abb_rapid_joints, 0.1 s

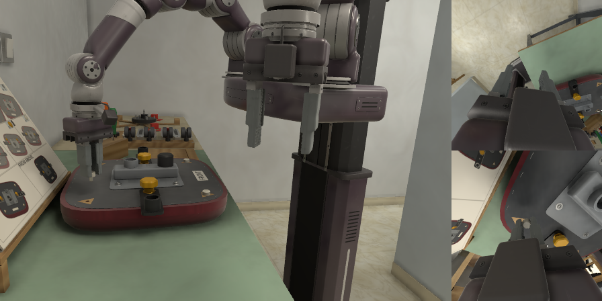R joints -19 49 32 59 0 39 73, 513 -30 923, -1 -1 -100, -80 -60 1, 17. L joints 42 16 15 120 0 29 3, 298 405 1073, 0 1 -100, 70 -71 0, 58. Torso joints 821. Base. Camera 536 764 1156, -40 -89 -23, -92 40 4
T_ROB_R: MoveAbsJ [-19.4,49.4,32.4,59.2,-0.4,39.4,72.7], vmax, fine, tool0;
T_ROB_R: g_MoveTo 17.3;
T_ROB_L: MoveAbsJ [42.1,16.0,14.6,119.9,-0.4,29.1,3.0], vmax, fine, tool0;
T_ROB_L: g_MoveTo 57.8;
Set_torso [820.8];
Set_base [0.0,0.0,0.0];

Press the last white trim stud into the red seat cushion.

T_ROB_R: MoveAbsJ [-21.7,55.0,29.3,53.9,0.1,41.6,74.5], vmax, fine, tool0;
T_ROB_R: g_MoveTo 0.3;
T_ROB_L: MoveAbsJ [42.1,15.9,14.6,120.0,-0.4,29.2,3.0], vmax, fine, tool0;
Set_base [0.1,0.0,0.0];
